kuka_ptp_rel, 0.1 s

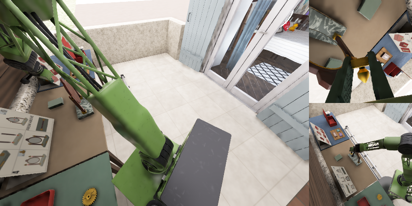R joints -7 27 108 -36 17 -79, 896 61 318, 52 -11 -84, 77 49 41, 26. Torso joints 661. Base. Camera -17 131 758, 36 -54 -76, -83 -56 0

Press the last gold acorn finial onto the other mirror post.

PTP_REL {A1 -1.25, A2 -0.68, A3 2.30, A4 -8.00, A5 0.23, A6 3.44}
GRIP(0.0)
